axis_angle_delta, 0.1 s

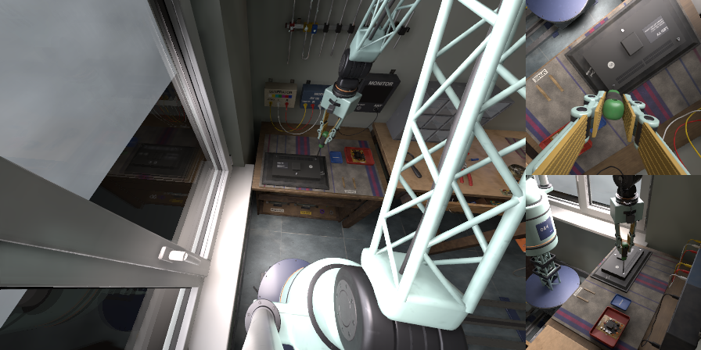R 713 -34 248, 0 0 -100, 69 72 0, 30. Camera 49 216 882, 54 5 -84, 9 -100 0

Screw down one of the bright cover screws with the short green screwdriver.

position: 0.0 0.0 -0.2; rotation: 0.00 0.00 1.00 20.5; gripper: 0.0
